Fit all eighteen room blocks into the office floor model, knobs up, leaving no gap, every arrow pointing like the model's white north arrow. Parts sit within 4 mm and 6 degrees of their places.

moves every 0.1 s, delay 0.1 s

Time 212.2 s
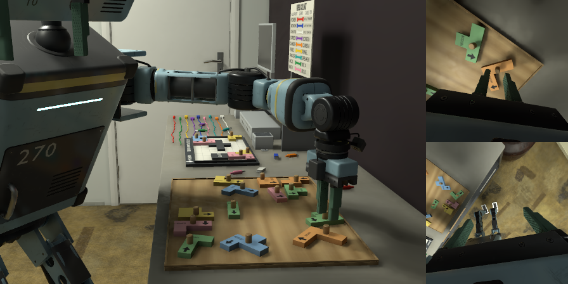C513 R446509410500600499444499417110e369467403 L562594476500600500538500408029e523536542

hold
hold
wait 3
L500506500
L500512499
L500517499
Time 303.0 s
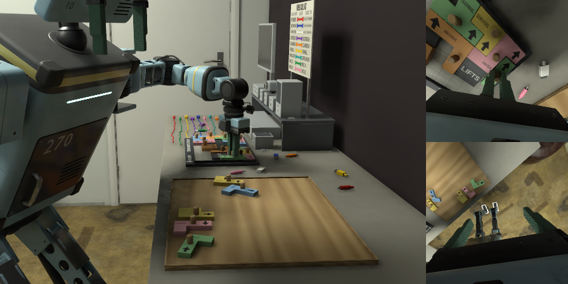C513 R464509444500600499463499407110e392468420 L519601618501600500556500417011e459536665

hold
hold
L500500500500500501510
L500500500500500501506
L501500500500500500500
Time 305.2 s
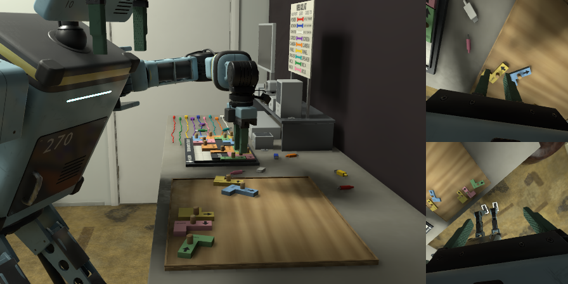C513 R464509444500600499463499407110e392467420 L522583563500600500532500405029e495530638

L501522457499508500500
L501522470499507500500
L500519483500506500500
L500510493
L500503498
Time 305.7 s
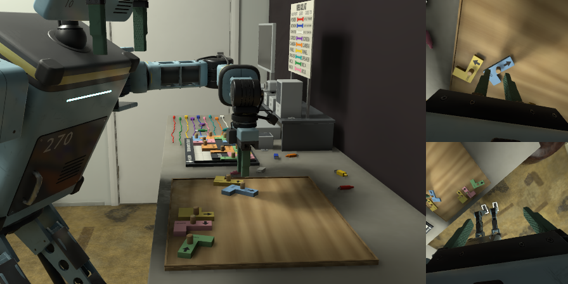C513 R465509444500600499463499407110e392467420 L522594546500600501520501402029e506533620

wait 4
L500500501
hold
L500500501
hold
hold
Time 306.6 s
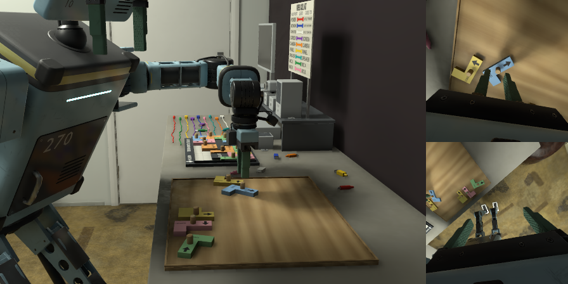C513 R464509444500600499463499407110e392467420 L522594546500600501520501402029e506533620

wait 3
L500506498
L499513497
L499517498
L500517500
L500514500
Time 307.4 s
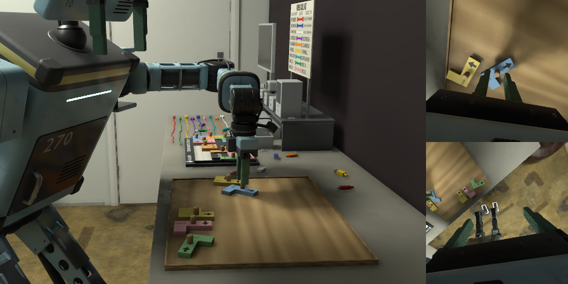C513 R464509444500600499463499407110e392467420 L522599545500600501520501402029e506535619

L500509500
hold
hold
L500500500499500500470
hold
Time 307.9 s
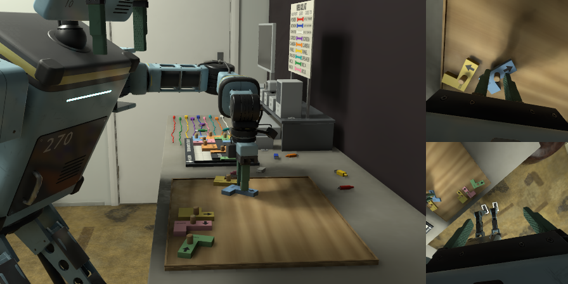C513 R464509444500600499463499407110e392467420 L522602545500600500520500402029e506537619

L500500500500500500500
hold
hold
hold
L500489500
L500478502
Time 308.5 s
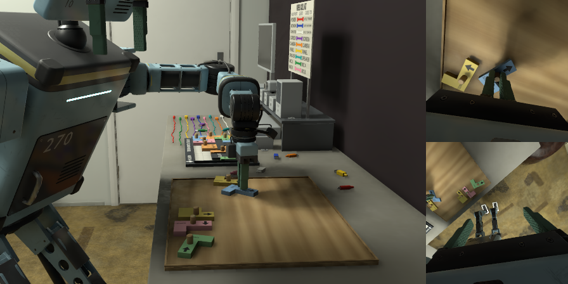C513 R464509444500600499463499407110e392467420 L522602545500600500520500402011e506537619

L499468513500499500500e494483515
L497465527500498500500
L495466543500495500500
L494472554501492500500
L493483560501489501500
